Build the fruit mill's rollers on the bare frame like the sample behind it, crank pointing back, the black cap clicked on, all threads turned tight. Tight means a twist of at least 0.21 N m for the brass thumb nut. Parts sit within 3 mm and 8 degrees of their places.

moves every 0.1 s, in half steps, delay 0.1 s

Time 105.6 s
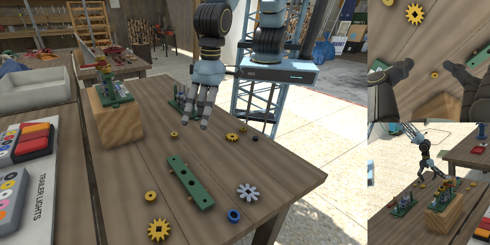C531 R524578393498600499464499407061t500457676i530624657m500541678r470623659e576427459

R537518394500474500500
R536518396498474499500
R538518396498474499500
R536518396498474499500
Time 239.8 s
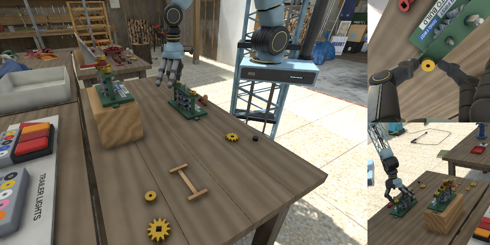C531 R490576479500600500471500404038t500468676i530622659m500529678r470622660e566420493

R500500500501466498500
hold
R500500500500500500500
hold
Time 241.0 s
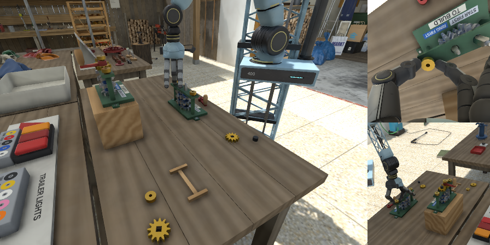C531 R490576479500600500500500400026t500473676i530621661m500522678r470623659e566420495

R500500500500516500500t500506498i500502498m500492497r500500499
R500500500500536500500t500511497i500499501m500485494r500496503
R502500501500566500500t500514496i500495504m500480492r500493506
R502498501500588500500i500493505r500493505
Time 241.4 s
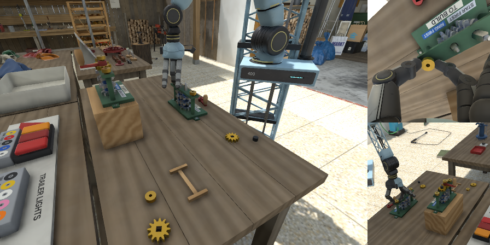C531 R490576479500600500486500401023t500474676i530619662m500521678r470619662e566421494

R502498501500594500500i500492506m500480492r500495504
R503498499500596500500i500492505r500495503
R503498499500596500500t500512496i500492505m500479492r500494504
R503498499500596500500i500494504
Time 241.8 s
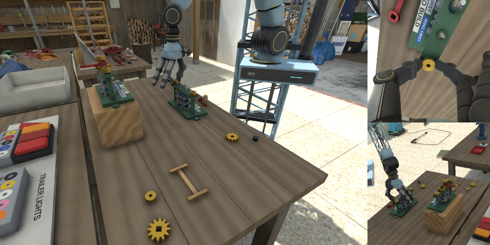C531 R490576479500600500429500430022t500475676i530611668m500521678r470611668e567421490

R503498499500594500500i500493504r500494503
R504498500500594500500
R504498500500594500500i500497501r500496502
R504498500500594500500i500497501r500495503
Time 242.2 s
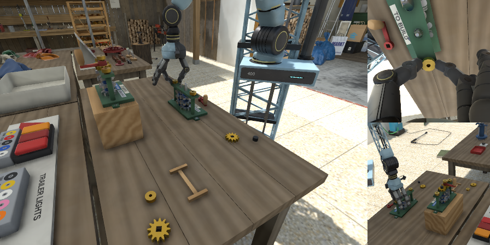C531 R490576479500600500400500490022t500476675i530602673m500521678r470603672e568421485

R504498500500596500500i500497501r500494503
R504500500500598500500i500495502r500496502
R504500500501598498500
R504498500499598497500i500497501r500498501
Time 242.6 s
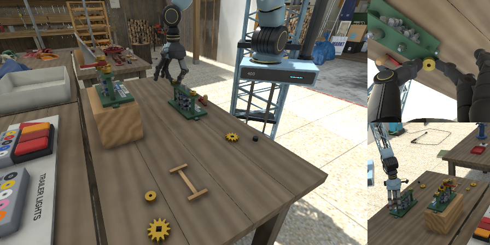C531 R490576479499600500417499556022t500476675i530598675m500522678r470598675e569422480

R504498500498600499500
R505498498500600500500
R505498498500600500500
R505498498500600500500
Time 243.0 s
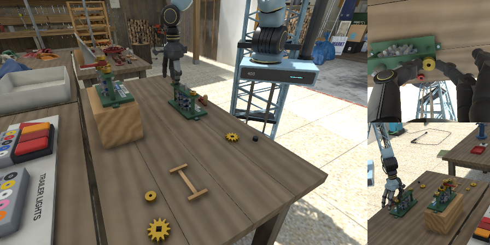C531 R490576479500600500474500597022t500476675i530595676m500521678r470596676e570424473

R505498498500602500500
R505498498501602498500e510518443
R505498498498604499500
R505498498498588499500
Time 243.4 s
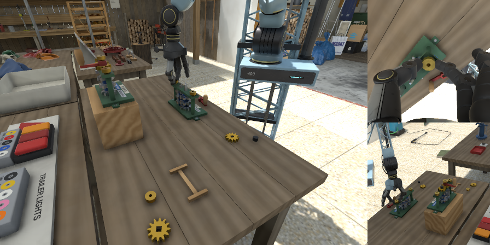C531 R490576480500600500545500589022t500476676i530595676m500521678r470596676e572427463

R505498498500550500500
hold
hold
Rt500511496m500483493
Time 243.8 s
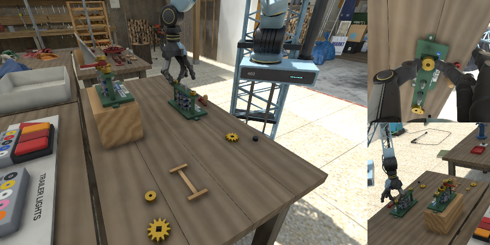C531 R490576480500600500577500564022t500475676i530595676m500520678r470596676e573429456

R503498497498494499500t500505499m500493498
R503498497498488499500t500499500m500501500
R503498497500476500500
R503500497500446500500m500501500
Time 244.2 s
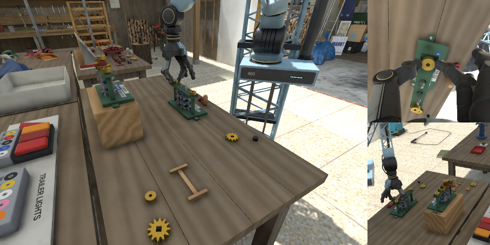C531 R490576480500600500575500566024t500474676i530595676m500521678r470596676e573429457

R503500499501416498500t500499500
R499500502500400500500t500498500m500502500
R498500499500396500500t500494499i500507497m500507499r500507497
R500500500500396500500t500493499i500516492m500507499r500516491
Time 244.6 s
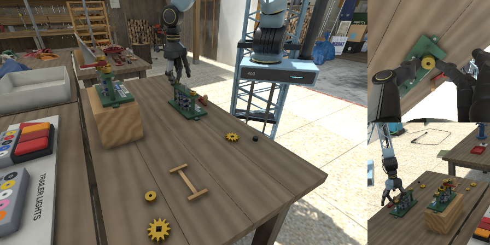C531 R491576479500600500532500595028t500472676i530595676m500524679r470596676e572426465

R498500499500400500500t500497500i500517491r500516490
R500498500500402500500i500516489m500501500r500513491
R500498500500402500500t500501500i500514490r500512491
R500500500500400500500i500511491r500511491
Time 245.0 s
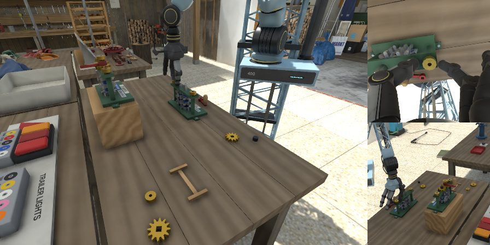C531 R490576479500600500460500592039t500467676i530613667m500530678r470613667e570423474

R500500500500402500500t500501500i500507494r500508493
R500500500500402500500
R500500500501404498500i500505496
R500500500501404498500r500501499
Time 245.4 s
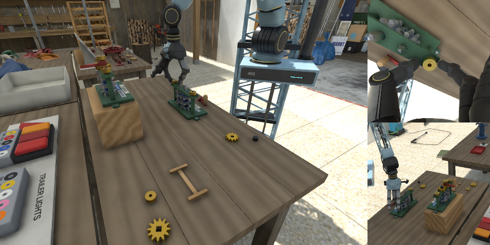C531 R490576479499600500410499543038t500468676i530621661m500529678r470623658e569422481

R500500500498406499500
R499500502498406499500i500501499
R499500502500406500500
R498500499500406500500
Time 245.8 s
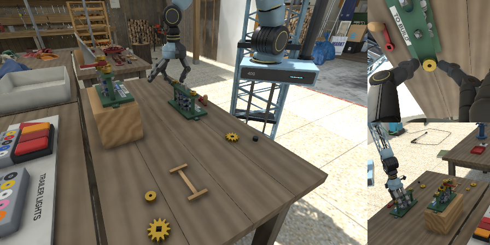C531 R490576479500600500403500476037t500468676i530625657m500529678r470624657e567421486

R500498500500406500500
R500498500500406500500
R500500500500406500500
R500500500500414500500
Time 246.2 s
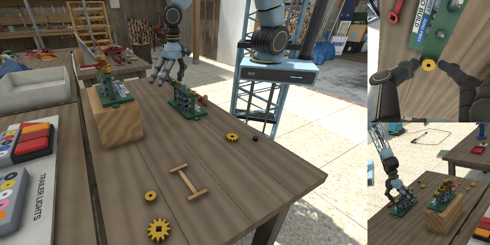C531 R490576479500600500440500420037t500469676i530625657m500529678r470624657e567421491

R500500500500448500500
R500500500500482500500
hold
R500500500
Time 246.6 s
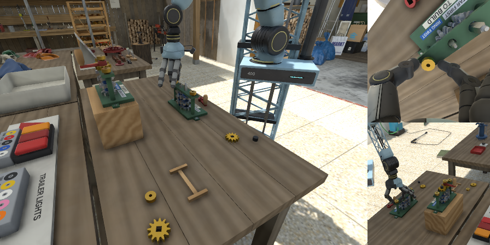C531 R490576479500600500476500403037t500469676i530625657m500529678r470624657e566420493

Rt500502500m500499500
R500500500500502500500t500505500m500496500
R500500500500504500500m500496500
R500500500500504500500t500505500m500496500
R500500500500504500500t500505500m500496500
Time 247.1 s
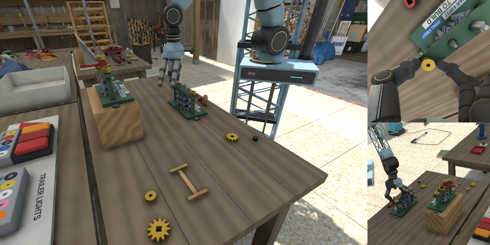C531 R490576479500600500475500403031t500472676i530625657m500526678r470624657e566421493

R500500500500506500500t500499500m500496500
R500500500500506500500t500499500m500496500
R500500500500512500500t500502500m500499500
R500500500500524500500t500515496i500497503m500483494r500497503
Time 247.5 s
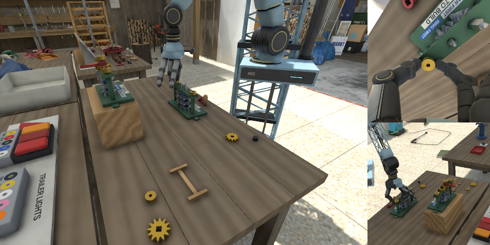C531 R490576479500600500471500404027t500472676i530625657m500523678r470624657e566421493

R500500500500552500500t500525490i500493506m500469485r500494505
R501500498500578500500t500524490i500493506m500466484r500493506
R501500498500592500500t500526488i500492506m500463481r500492506
R501498498500594500500t500528487i500492506m500459478r500492506
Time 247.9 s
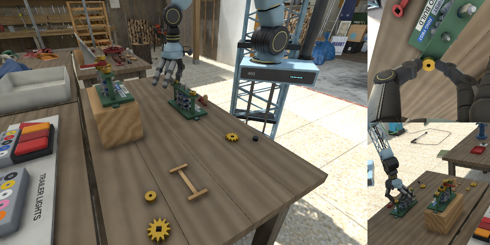C531 R490576479500600500440500420022t500476675i530619662m500521677r470619661e566421491

R501498498500594500500t500528487i500492506r500492506
R503498499500594500500i500492505r500492505
R502498501500594500500i500492505r500492505
R502498501500594500500i500493504m500459477r500492505
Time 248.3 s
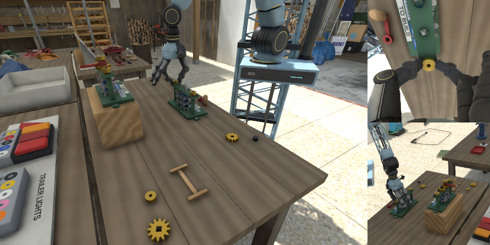C531 R490576479500600500403500475021t500477675i530610669m500521677r470610668e567421486

R503498499500596500500i500492504r500492505
R503498499500598500500r500491504
R503498499500598500500i500494503r500494503
R504498500500598500500i500494503m500458477r500495502
